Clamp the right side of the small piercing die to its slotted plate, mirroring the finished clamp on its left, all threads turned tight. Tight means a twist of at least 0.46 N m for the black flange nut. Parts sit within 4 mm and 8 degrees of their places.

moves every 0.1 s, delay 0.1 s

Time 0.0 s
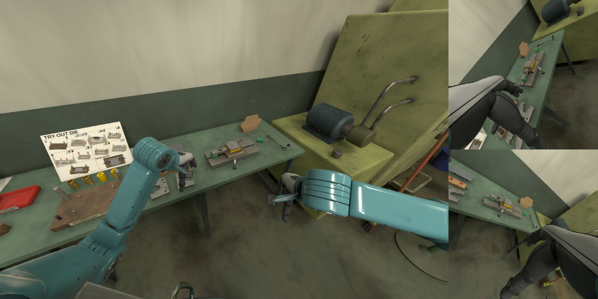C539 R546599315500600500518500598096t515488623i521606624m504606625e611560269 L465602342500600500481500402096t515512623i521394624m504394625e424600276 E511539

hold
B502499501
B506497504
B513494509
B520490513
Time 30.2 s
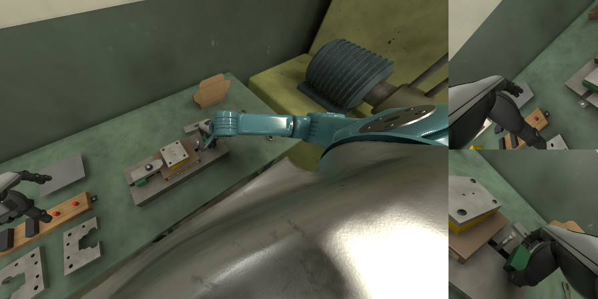C559 R483625341500600501442499582059t515510624i524584625m506584625e571580321 L386591272500600500556500417096t515512623i521394624m504394625e409592200 E466559

Rt500496500i500503500m500503500
Rt500499500
Ri500499500
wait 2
R500491500
R499481502t500503500i500497500m500497500
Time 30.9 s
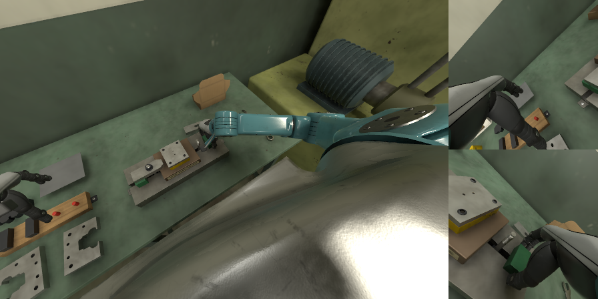C559 R483624340500600501442499582063t515508624i524585625m506586625e571580321 L386591272500600500556500417096t515512623i521394624m504394625e409592200 E466559

R493476510500502500500i500498500m500499500
R486478520500503500500t501512499i500494500m500495499
R477487531500504500500t500503500i500497500m500497500
R472498538499506500500t500509500i500495500m500494500
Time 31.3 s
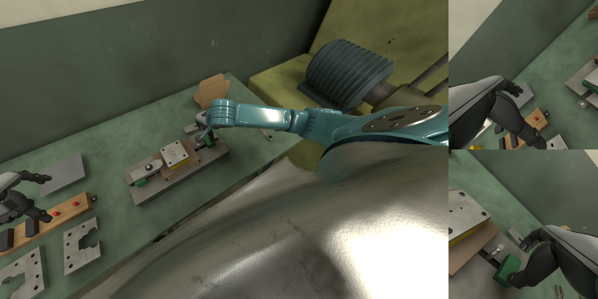C559 R477615349500600501446499584050t515516624i524580625m506582625e563578325 L386591272500600500556500417096t515512623i521394624m504394625e409592200 E466559

R471510540499506500500t500497500i500501500m500499500e465498508
R473518538500506500500i500501500
R477523533501505500500m500502500
R481523526501504500500t500498500
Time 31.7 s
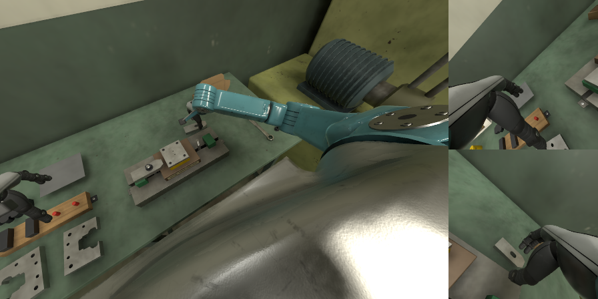C559 R465622364501600500453501588052t515513624i524581625m506580625e548578327 L386591272500600500556500417096t515512623i521394624m504394625e409592200 E466559

R489521516
R495517508501501501500
R499510503
R500504500
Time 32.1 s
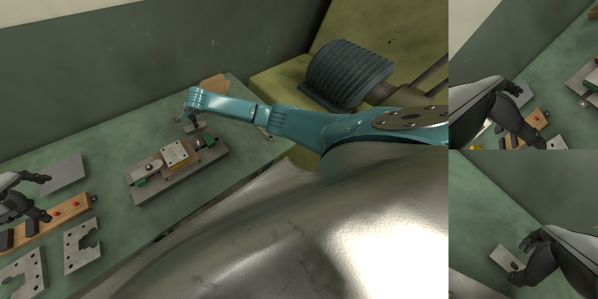C559 R462628369500600500455500589053t515513624i524581625m506581625e543579326 L386591272500600500556500417096t515512623i521394624m504394625e409592200 E466559

hold
hold
hold
R501510500
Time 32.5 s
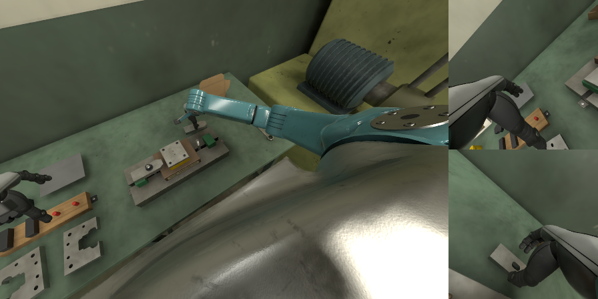C559 R462629369500600500455500589053t515513624i524581625m506581625e544579326 L386591272500600500556500417096t515512623i521394624m504394625e409592200 E466559

R501520500
R500522500499500500500
R500517500
R500510500
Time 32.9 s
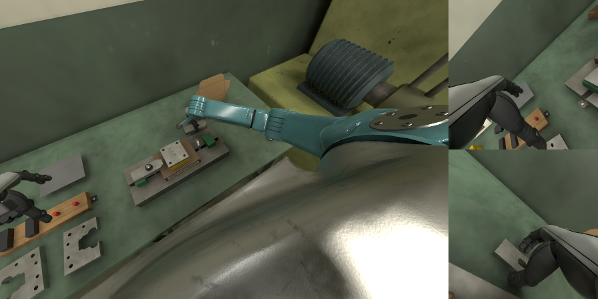C559 R462637369500600499455501589053t515513624i524581625m506581625e543581324 L386591272500600500556500417096t515512623i521394624m504394625e409592200 E466559

hold
hold
Rt500503500i500497500m500498500
Rt500506500i500495500m500495500
hold
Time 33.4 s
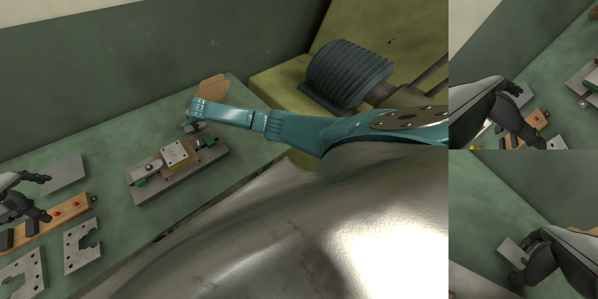C559 R462637369500600500455500589049t515515624i524578625m506579625e542581323 L386591272500600500556500417096t515512623i521394624m504394625e409592200 E466559

Rt500504500i500495500m500495500
Rt500504500i500495500m500495500
Rm500495500
Rt500503500i500501500m500499500
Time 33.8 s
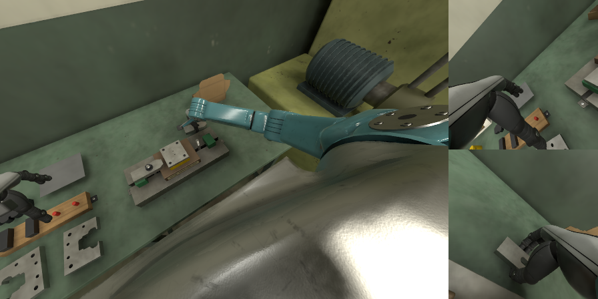C559 R462637369500600500455500589039t515520624i524574625m506574625e542581323 L386591272500600500556500417096t515512623i521394624m504394625e409592200 E466559

Rt500503500i500501500m500501500
Rt500503500i500497500m500498500
Rt501513498i499492499m500492498
Rt502522494i499487497m500487496
Rt502524493i499487497m500486495
Rt502525493i499486497m499486496
Rm499486496
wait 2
R500488499500499500500
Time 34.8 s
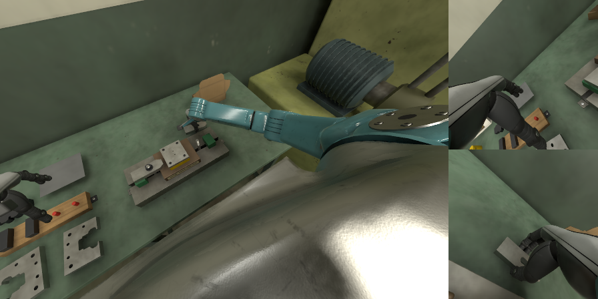C559 R462637369500600500455500589034t515523624i524572625m506572625e542581323 L386591272500600500556500417096t515512623i521394624m504394625e409592200 E466559

R501477499500497500500
R501470497501488501500e515488512
R502471493500478500500
R503474491500473500500
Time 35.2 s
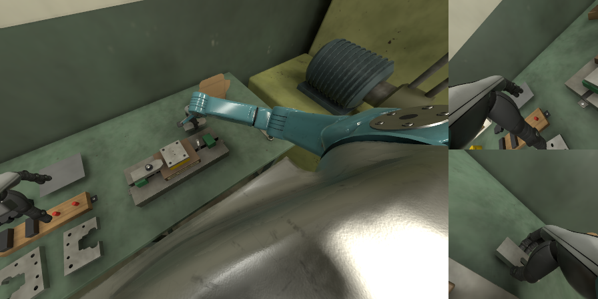C559 R463629367500600500444500583034t516522624i524572625m506572625e548577327 L386591272500600500556500417096t515512623i521394624m504394625e409592200 E466559

R503479490500471500500
R503482490500471501500
R503483490499471501500
R503484490499470500500
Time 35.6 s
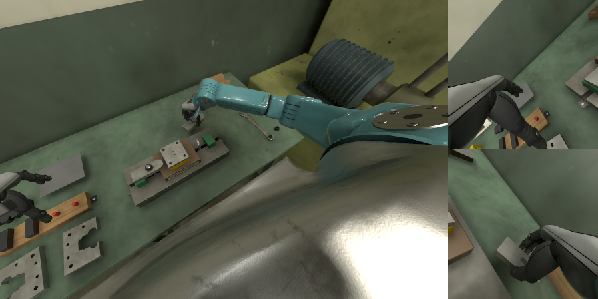C559 R465621362500600500413500549034t516522624i524572625m506572625e556571331 L386591272500600500556500417096t515512623i521394624m504394625e409592200 E466559

R503485490500470500500
R503485490500471501500
R504485490499471501500
R503485490499470500500
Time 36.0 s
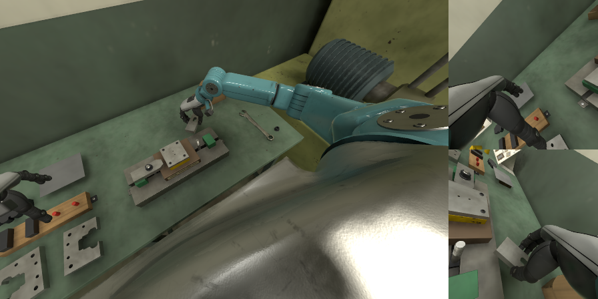C559 R466616359500600500401500513034t516522624i524572625m506572625e558566334 L386591272500600500556500417096t515512623i521394624m504394625e409592200 E466559

R503485490500470500500
R503485489500471501500
R503485489499471501500
R503486489499471500500
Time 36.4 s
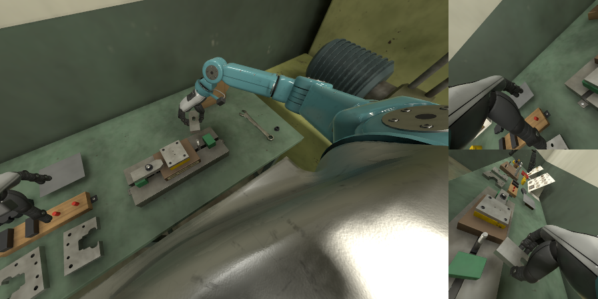C559 R468610354500600500405500469034t516522624i524572625m506572625e554563336 L386591272500600500556500417096t515512623i521394624m504394625e409592200 E466559

R503487490500471500500
R503491489500471500500
R504495489500471500500
R504498489500471499500
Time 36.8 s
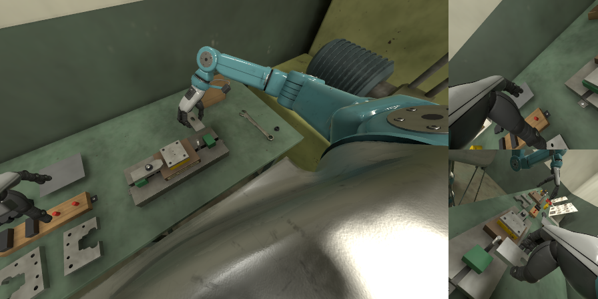C559 R469606349500600500427500432034t516522624i524572625m506572625e547561337 L386591272500600500556500417096t515512623i521394624m504394625e409592200 E466559

R504499490500471499500
R503499490500471500500e479492501
R503499489500471500500e480492501
R504499489500471500500
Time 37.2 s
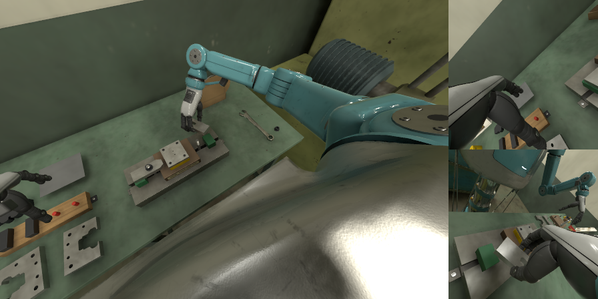C559 R471607345500600500462500408034t516522624i524572625m506572625e538559338 L386592272500600500556500417096t515512623i521394624m504394625e409592200 E466559

R504499489500471500500
R504498490500471500500
R504499489500471499500e482491499
R503499489500471499500e485484501
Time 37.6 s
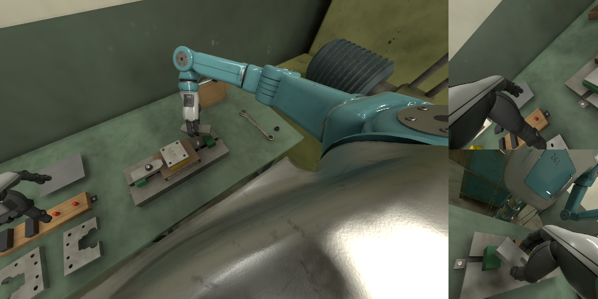C559 R473607340500600500510500401034t516522624i524572625m506572625e531556337 L386591272500600500556500417096t515512623i521394624m504394625e409592200 E466559

R503499489500472500500e487480503
R503498490500473500500e488482502
R503499491500475500500e489484501
R503503493500482500500e492491500
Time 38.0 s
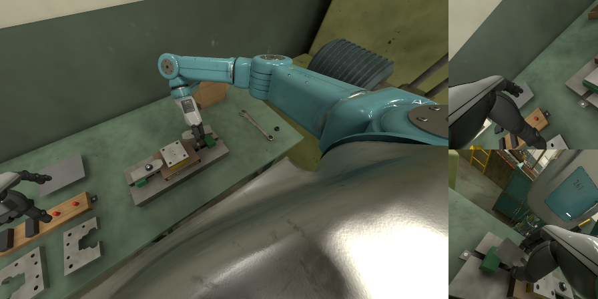C559 R474607336500600500545500411034t516522624i524572625m506572625e525549338 L386591272500600500556500417096t515512623i521394624m504394625e409592200 E466559

R502505496500489500500e495498499
R501504498e497501499
hold
hold
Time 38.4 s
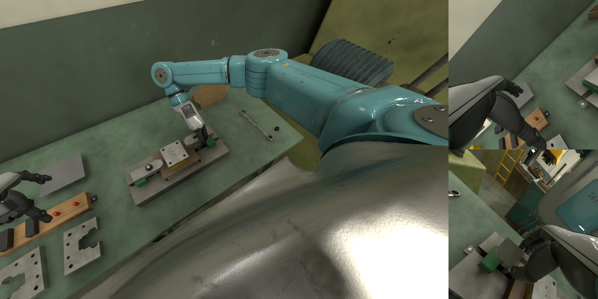C559 R475609335500600500557500418034t516522624i524572625m506572625e524549337 L386592272500600500556500417096t515512623i521394624m504394625e409592200 E466559

hold
hold
R500502501501500501500
R500507501501500502500
R500511501
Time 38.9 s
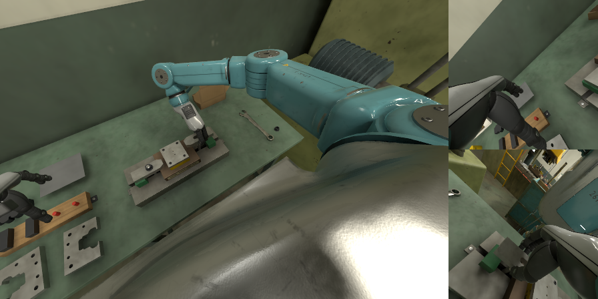C559 R475611335499600501557501418034t516522624i524572625m506572625e524550337 L386592272500600500556500417096t515512623i521394624m504394625e409592200 E466559

R501513500
R500513500
R500513500
R500511499
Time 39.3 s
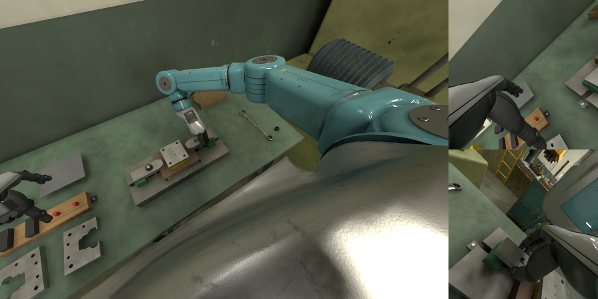C559 R475618335498600501557501418034t516522624i524572625m506572625e523553336 L386592272500600500556500417096t515512623i521394624m504394625e409592200 E466559

R500509499t501520495i499490498m500490497
R500505500t500507499i500497499m500497499
Rt500499500i500501500m500501500
Rt500499500i500501500m500501500
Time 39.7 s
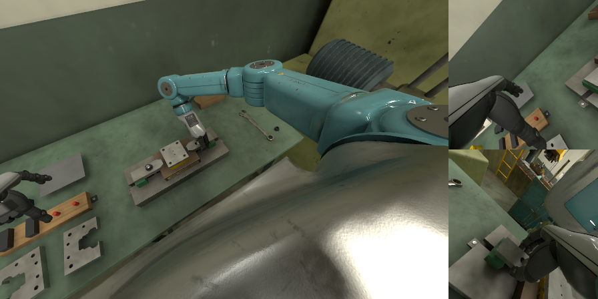C559 R475620335498600501557502418037t516521625i524573625m506573626e523554335 L385592272500600500556500417096t515512623i521394624m504394625e409592200 E466559

Rt500498500i500502500m500502500
R500500500t500498500i500502500m500502500
Rt500494500i500506500m500505500
Ri500505500
Rt500497500i500503500
hold
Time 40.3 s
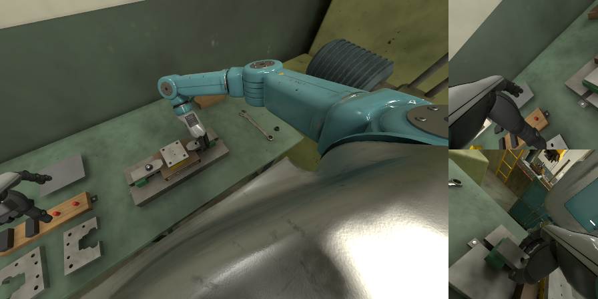C559 R475620335498600501557502418048t515515625i524579625m506578626e523554335 L386592272500600500556500417096t515512623i521394624m504394625e409592200 E466559

hold
hold
R500489500
R500477500
R500474500
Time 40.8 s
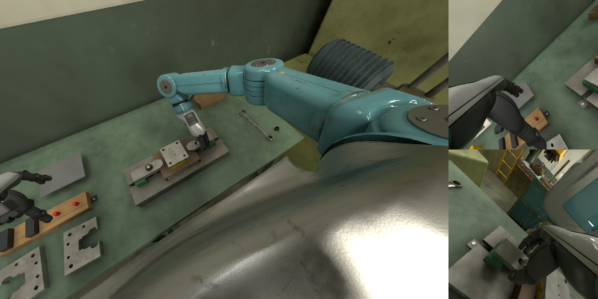C559 R475614335498600501557502418049t515515625i524579625m506579626e524552336 L386592272500600500556500417096t515512623i521394624m504394625e409592200 E466559

R500479500
R500488500e501491503
hold
hold
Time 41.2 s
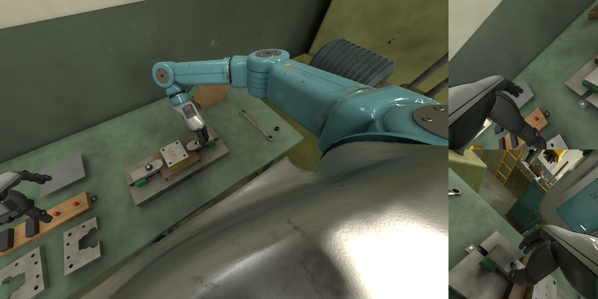C559 R475609335498600501557502418049t515515625i524579625m506579626e525548338 L386592272500600500556500417096t515512623i521394624m504394625e409592200 E466559

R500500500
hold
Rt500497500i499504501m500495498
Rt500489501i497513501m499479487
Rt500480500i495521500m499467468
Rt500477498i494521497m500473458
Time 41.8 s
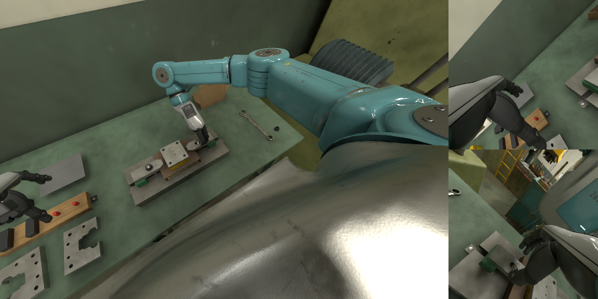C559 R475609335498600501557502418054t515505626i521592627m505557611e525549338 L386592272500600500556500417096t515512623i521394624m504394625e409592200 E466559

Rt500483498i494514497m501486467
Rm501499482
Rt500496499m500499491
hold
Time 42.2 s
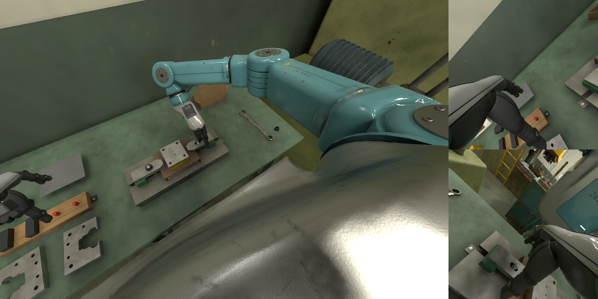C559 R475609335498600501557502418072t515488623i516606624m506545577e525549338 L386592272500600500556500417096t515512623i521394624m504394625e409592200 E466559

R502500501t500507501i500497501
R511497504500504500500t500513502i500492502
R522495508500509500500t500516501i500489501
R537500514500515500500t500513500i500488500
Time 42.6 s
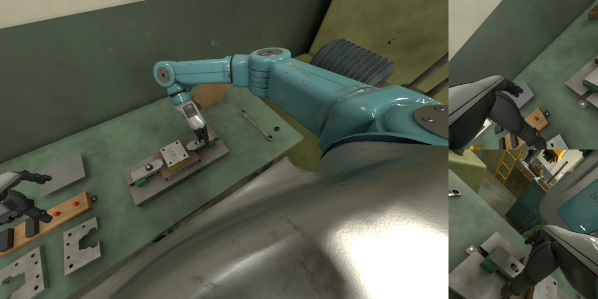C559 R478608336498600501553502415060t515497625i516600625m506543574e531548340 L386592272500600500556500417096t515512623i521394624m504394625e409592200 E466559

R548508517499519500500t500511500i500488500
R553512519499521500500t500511500i500487500
R555513520499522500500t500514500i500486500e557499500
R556512520499522500500t500513500i500488500
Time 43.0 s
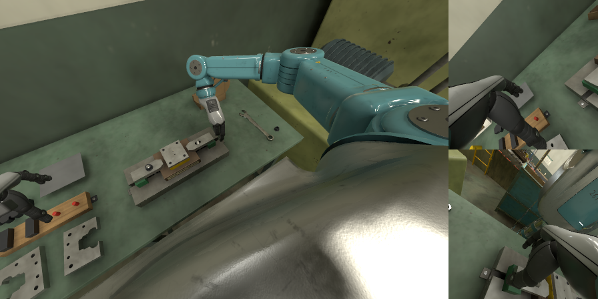C559 R501612345498600501524501403033t515514625i516582625m506543574e555549342 L386592272500600500556500417096t515512623i521394624m504394625e409592200 E466559

R556512520499522499500t500510500i500488500
R556513521500522499500t500503499i500495499m500500499
R556513521500522500500t500498500i500499500m501500500
R556513520500522500500t500498500i499500500
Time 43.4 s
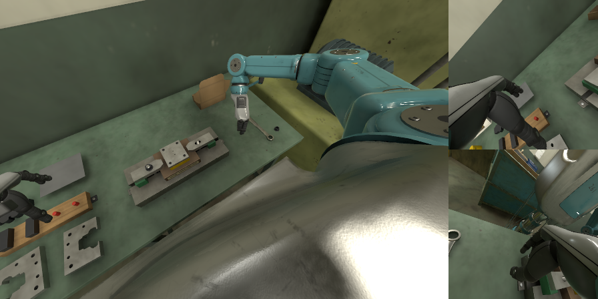C559 R522617353499600500495500400020t515523624i516572625m506543574e575549337 L386592272500600500556500417096t515512623i521394624m504394625e409593200 E466559

R556513520500523499500t500509499i500490499m500500499
R555513520500523499500t500502500i500499500m499500500e526494489
R555512520500522500500t500505499i500497499
R552512519500520500500t500498501i500502501m500500501
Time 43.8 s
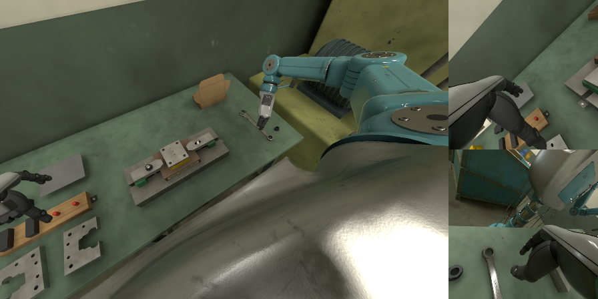C559 R546623362500600500462500408015t515525624i516569625m506543574e587546332 L386591272500600500556500417096t515512623i521394624m504394625e409592200 E466559

R546512517500518499500
R531513511500512499500
R516514506500506500500t500499500
R506509502
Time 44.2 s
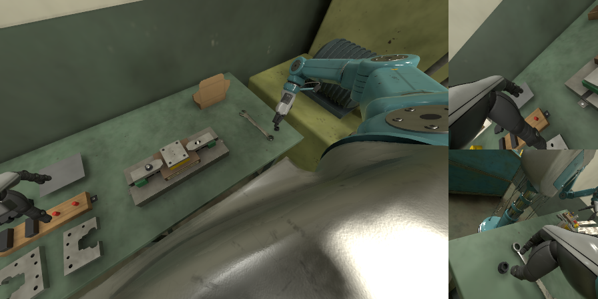C559 R563628368500600500442499419017t515524625i516570626m506543574e588549331 L386591272500600500556500417096t515512623i521394624m504394625e409592200 E466559

R502503500501501499500
R500500500
hold
hold
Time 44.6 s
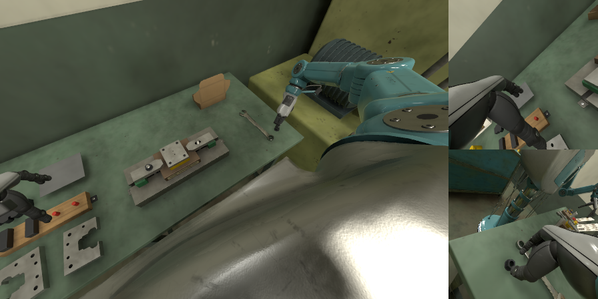C559 R564629369500600500441500419018t515524625i516570626m506543574e589549331 L386591272500600500556500417096t515512623i521394624m504394625e409592200 E466559

R500509501500501500500
R500518501
R500520500499501500500
R500516500
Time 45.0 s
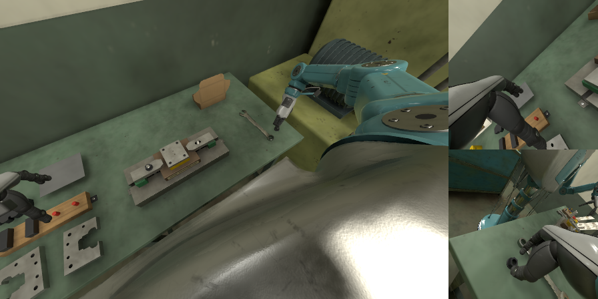C559 R564634369500600500440500420018t515524625i516570626m506543574e585553331 L386591272500600500556500417096t515512623i521394624m504394625e409592200 E466559

R500508500
R500503500
hold
Rt500504500i500497500
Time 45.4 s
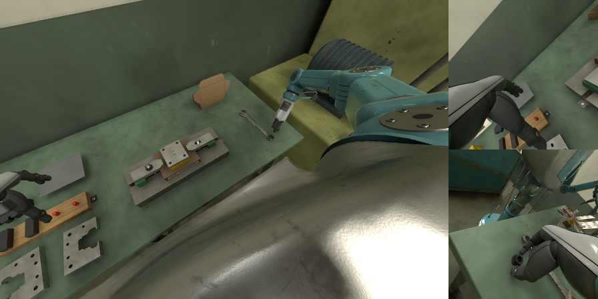C559 R564638369500600499440500420018t515524625i516570626m506543574e583555332 L386591272500600500556500417096t515512623i521394624m504394625e409592200 E466559

Rt500506500i500494500
hold
Rt500505500i500494500
Rt500505500i500494500
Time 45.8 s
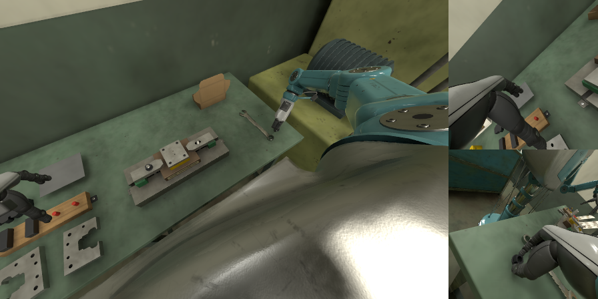C559 R564638369500600500440500420009t515529625i516564626m506543574e583555332 L386591272500600500556500417096t515512623i521394624m504394625e409592200 E466559

Ri500494500
Rt500502499i500496499
Rt500506498i501493497m500500498
Rm500500497
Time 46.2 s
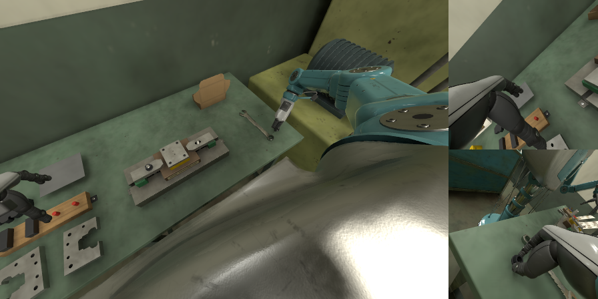C559 R564637369500600500440500420006t515530625i516561625m506543573e583555332 L386591272500600500556500417096t515512623i521394624m504394625e409592200 E466559

Rt500510498i501492498
Rt501511497i501491498m500500497
Rt501511497i501490497m500500497
Rt501512497i502489497m500500497
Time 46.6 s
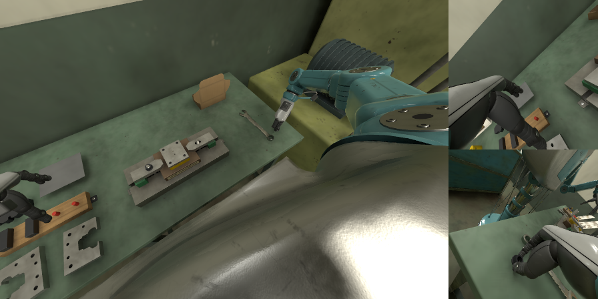C559 R564637369500600500440500420005t515532624i515561626m506543570e583555332 L386591272500600500556500417096t515512623i521394624m504394625e409592200 E466559

R500498500
R499488499500499500500m500500497
R494477498500498500500
R478475492500492500500
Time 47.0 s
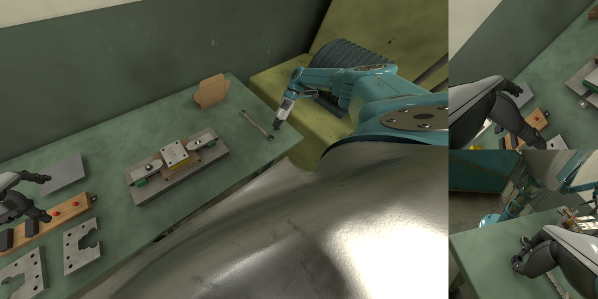C559 R563633368500600500441500419005t515532625i516561626m506544567e587551331 L386591272500600500556500417096t515512623i521394624m504394625e409592200 E466559

R461478486500485501500m500500497e503486502
R451482482500481501500e494490506
R448484480500480500500
R447486480500480500500m500501498
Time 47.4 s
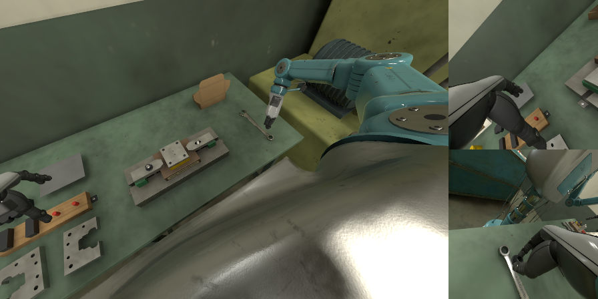C559 R544625361500600500463500407005t515532625i516561626m506544564e585548333 L386591272500600500556500417096t515512623i521394624m504394625e409592200 E466559

R447486480499480500500
R447485480499480500500
R448485480499481500500e466501513
R448485480500481501500e462500513
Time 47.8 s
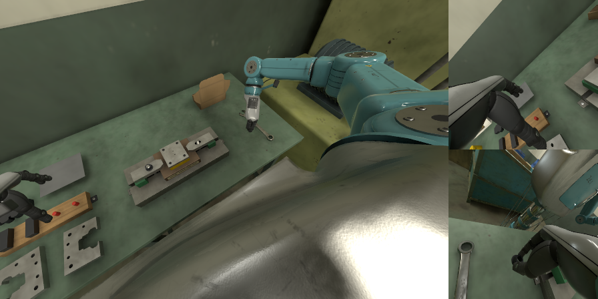C559 R521618352500600500492500400006t515532625i516561626m506545563e573549338 L386592272500600500556500417096t515512623i521394624m504394625e409592200 E466559

R448486480500480501500e458502511
R448486480499480500500e452502509
R447486480499480500500
R447486480500480500500
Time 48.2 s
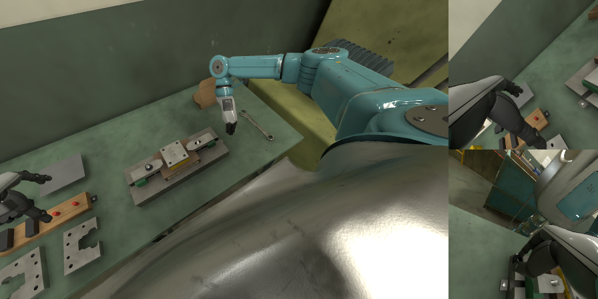C559 R499612343500600499522499402006t515532625i516561626m506545563e553549342 L386591272500600500556500417096t515512623i521394624m504394625e409592200 E466559

R448486480500480501500
R450488481500481501500
R454493482500483500500e445495490
R466501487500487500500
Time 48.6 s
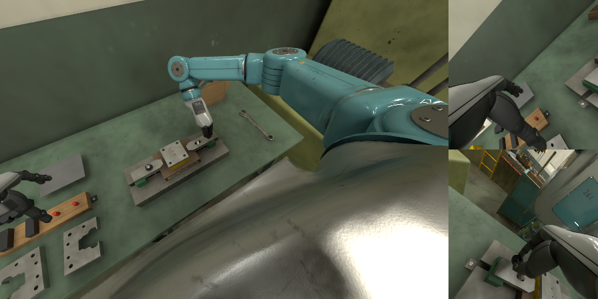C559 R476607334500600499550499414006t515532625i516561626m506545563e529549339 L386592272500600500556500417096t515512623i521394624m504394625e409592200 E466559

R480507492501493501500
R493507497501497501500t502511497i501488496
R499503499500499500500
R500500500
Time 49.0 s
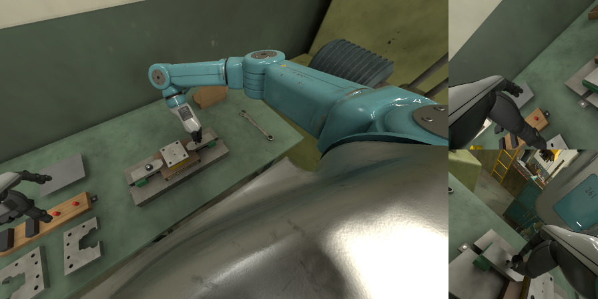C559 R472610333500600500554500416006t516532625i515561626m507545563e522549336 L385592272500600500556500417096t515512623i521394624m504394625e409592200 E466559

hold
hold
hold
R500503501500500499500
R499507502500500498500
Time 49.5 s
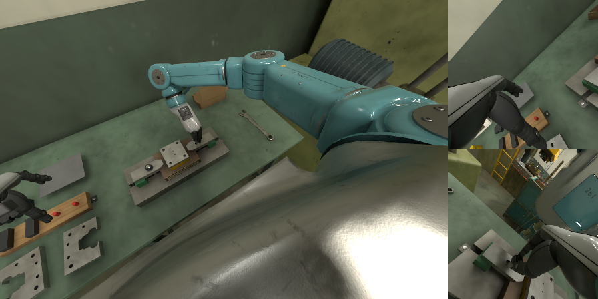C559 R472610333501600500554499416006t516532625i515561626m507545563e522549336 L385592272500600500556500417096t515512623i521394624m504394625e409592200 E466559

R499509501
R500509500501500499500
R500508500
R500507500
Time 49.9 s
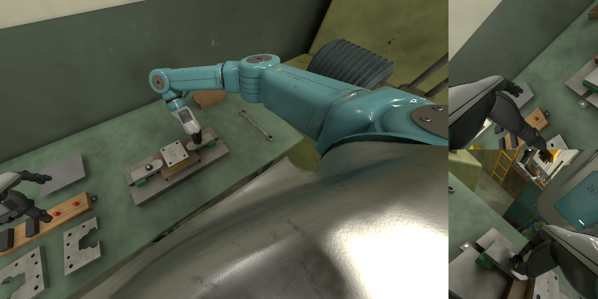C559 R472614333502600501554499416006t516532625i515561626m507545563e520551335 L386592272500600500556500417096t515512623i521394624m504394625e409592200 E466559

hold
R500502500
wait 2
R500502500500510500500t501513496i502487496
R500502500500522500500t501516495i503485495
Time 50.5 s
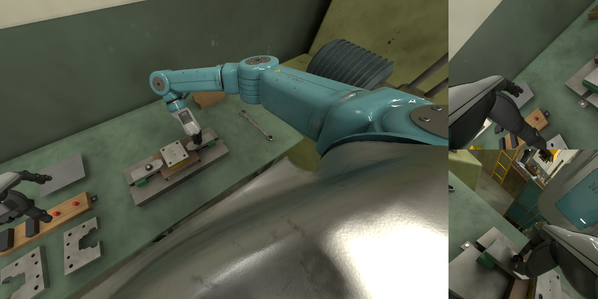C559 R472614333502600501550499413006t515532625i515560626m507545563e521552335 L386592272500600500556500417096t515512623i521394624m504394625e409593200 E466559

R500502501501536501500i503484494
R500502501501547501500e541504512
R501502501501553500500
R501502501501554500500
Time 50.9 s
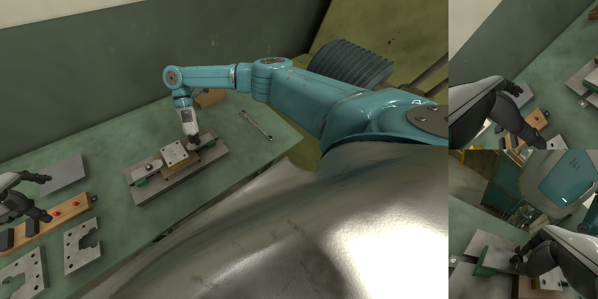C559 R472614333502600501499501400005t514532624i516560625m507545563e536553339 L386591272500600500556500417096t515512623i521394624m504394625e409592200 E466559

R500502502501554501500
R501502502500553501500e551500501
R501502502500552501500t504517495
R501502502501550501500
